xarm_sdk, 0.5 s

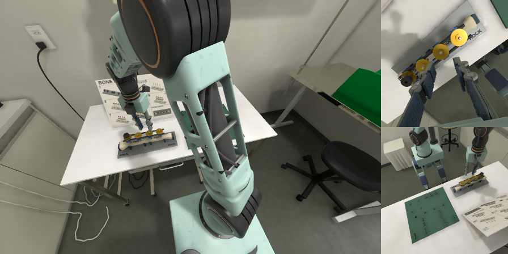R 446 229 942, 0 0 -100, -42 -91 0, 38. Base. Camera -5 115 1421, 62 -16 -76, -26 -97 0
arm.set_servo_cartesian([446.4, 228.8, 942.2, 179.8, -0.1, -24.7])
arm.set_gripper_position(236)
base.move(0.0, 0.0, 0.0)

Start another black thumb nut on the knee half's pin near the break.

arm.set_servo_cartesian([429.3, 117.5, 909.7, 179.3, -0.2, -14.9])
